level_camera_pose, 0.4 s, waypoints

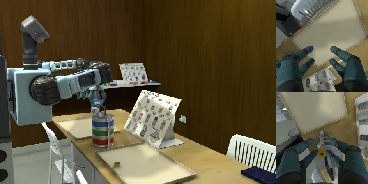R -239 308 1483, 1 100 0, 98 -1 19, 37, tips 19 -27 131, 19 27 131, -19 18 134, -19 -19 134. L -363 295 1649, 0 100 0, 8 0 100, 41, tips 18 28 131, 19 -29 131, -19 -28 131, -19 28 131. Base. Camera 524, 0 16 99, 100 -1 0
R440577621501600500598499519037t500500500i500500500m500500500r500500500 L409574662500600500508500600041t500500500i500500500m500500500r500500500 B500500500

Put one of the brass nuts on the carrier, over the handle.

R441577620501600500598499519037t500499500m500488497r500512497 Lt500501500r500501500
